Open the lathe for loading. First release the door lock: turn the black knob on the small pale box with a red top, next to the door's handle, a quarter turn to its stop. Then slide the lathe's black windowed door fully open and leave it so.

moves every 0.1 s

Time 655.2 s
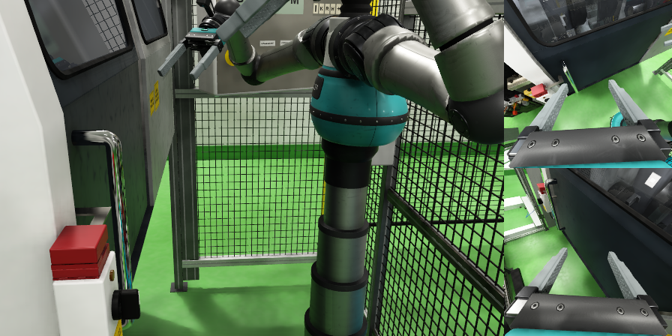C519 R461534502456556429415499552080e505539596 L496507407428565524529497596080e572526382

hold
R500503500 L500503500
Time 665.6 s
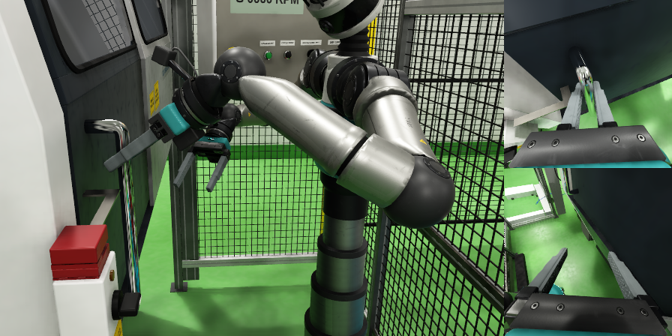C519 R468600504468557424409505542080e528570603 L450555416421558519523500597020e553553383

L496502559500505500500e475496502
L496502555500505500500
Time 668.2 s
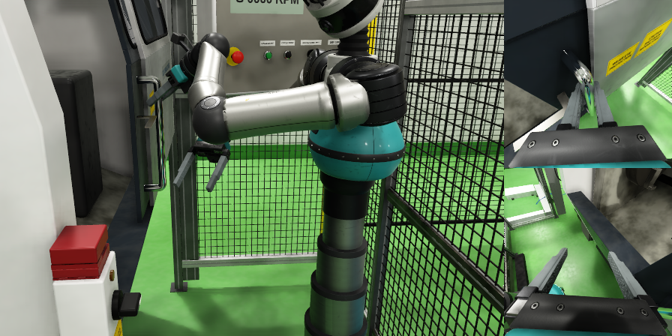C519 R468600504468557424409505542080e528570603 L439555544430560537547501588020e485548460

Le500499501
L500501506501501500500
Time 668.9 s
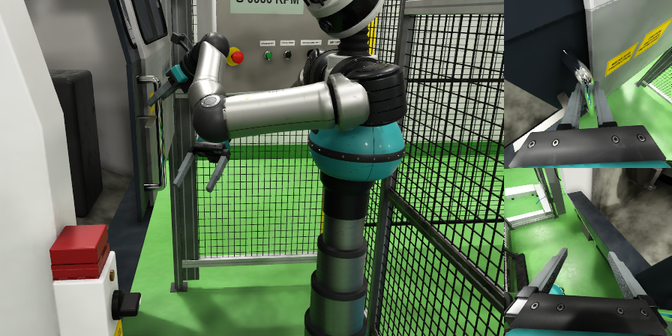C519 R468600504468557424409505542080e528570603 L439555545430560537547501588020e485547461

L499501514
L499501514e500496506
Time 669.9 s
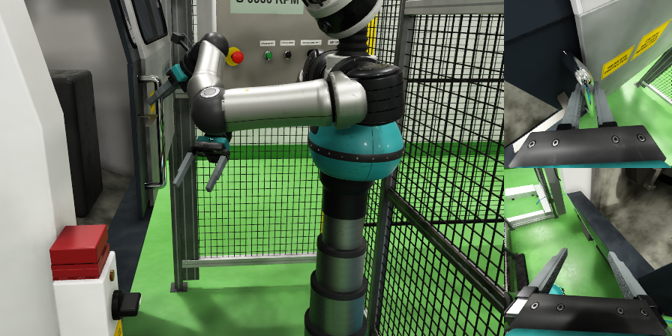C519 R468600504468557424409505542080e528570603 L438555548429560537547501588020e485544462

hold
hold
hold
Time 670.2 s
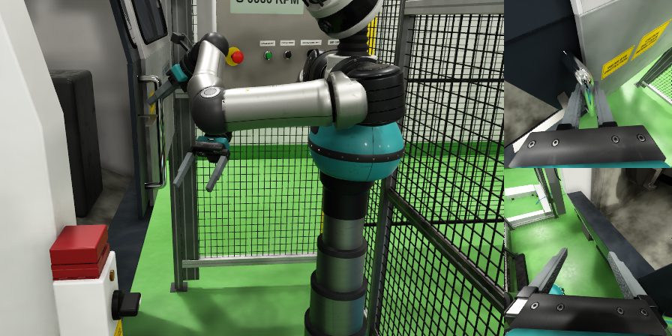C519 R468600504468557424409505542080e528570603 L438555548429560537547501588020e485544463

L502501503501502500520
L503501502501502500521
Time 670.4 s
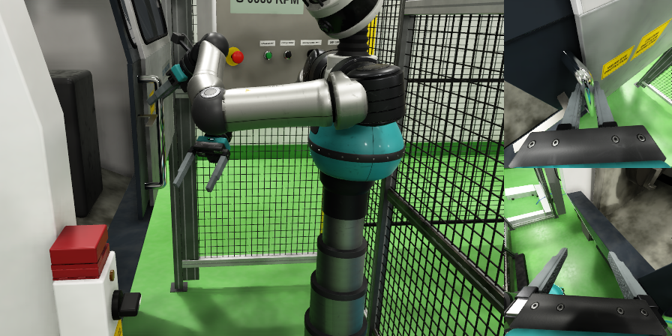C519 R468600504468557424409505542080e528570603 L438555548430560538548501588020e485544462

L505501501
L507500496500500500516
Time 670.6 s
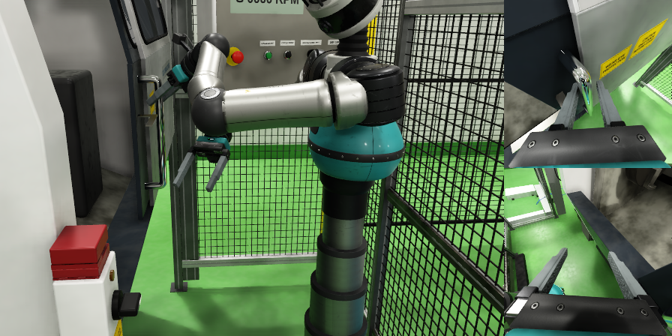C519 R468600504468557424409505542080e528570603 L439555548430560539549500587038e485545462

L517498488
L526496480500500500523
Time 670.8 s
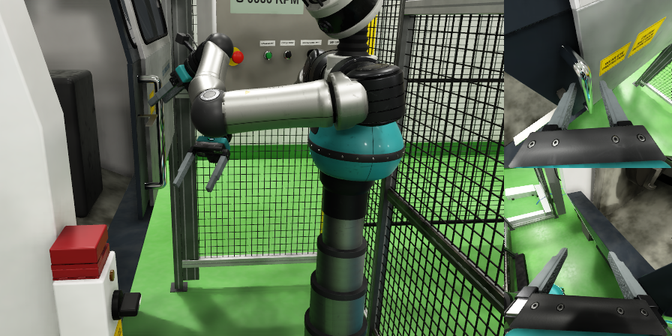C519 R468600504468557424409505542080e528570603 L443555546430560539549500587045e485545460

L529495472500500499500
L527495467500500499527
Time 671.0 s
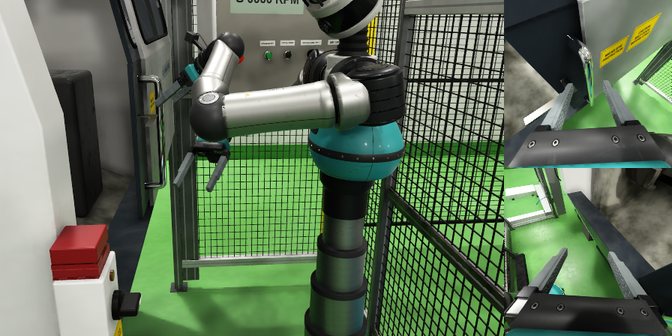C519 R468600504468557424409505542080e528570603 L449554540430560539549500587062e485546455

L520496470e500496474
L513497477e500490478
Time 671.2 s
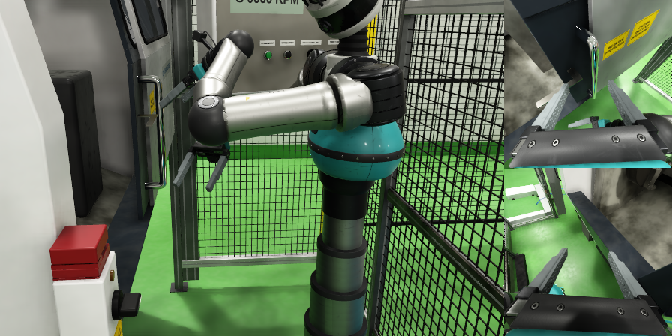C519 R468600504468557424409505542080e528570603 L454553533430560539549500587080e485546449

L507498487499500499500e500490487
hold
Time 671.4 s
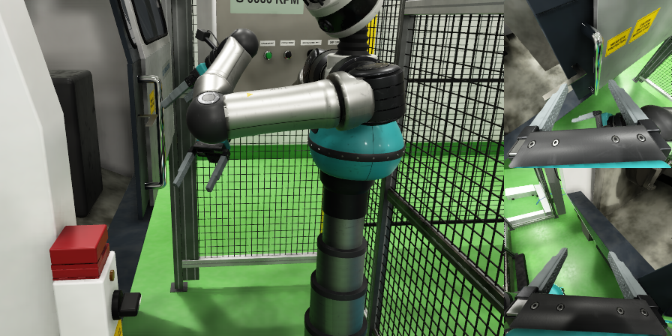C519 R468600504468557424409505542080e528570603 L456552530431561539549500587080e485544446

hold
hold
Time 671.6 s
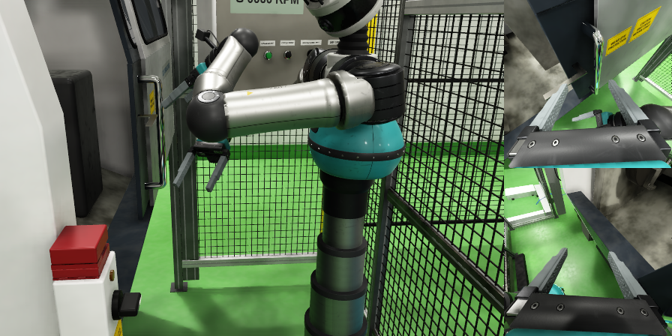C519 R468600504468557424409505542080e528569603 L456552530431561539549500587080e485543446

hold
hold
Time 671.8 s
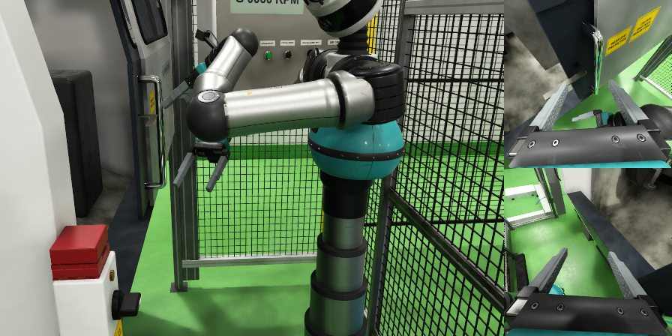C519 R468600504468557424409505542080e528570603 L456552530431561539549500587080e485543446

hold
hold
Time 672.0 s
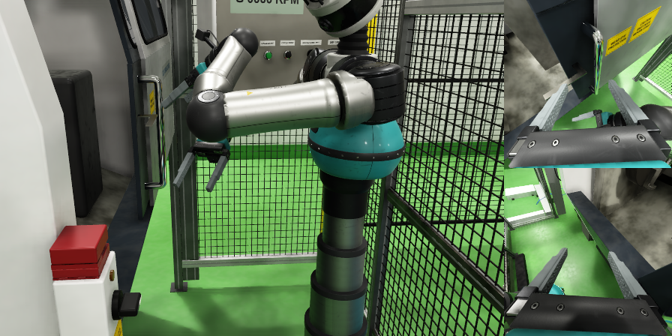C519 R468600504468557424409505542080e528570603 L456552530431561539549500587080e485543446

hold
hold
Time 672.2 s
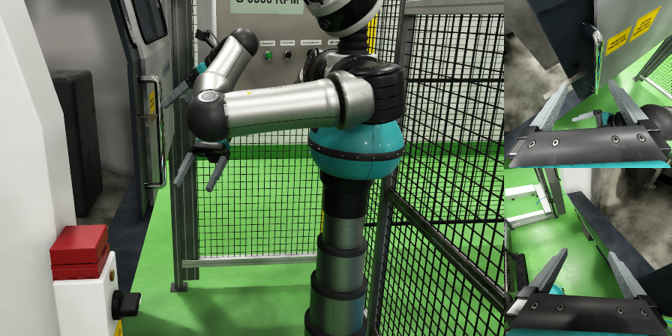C519 R468600504468557424409505542080e528569603 L456552530431561539549500587080e485543446

done
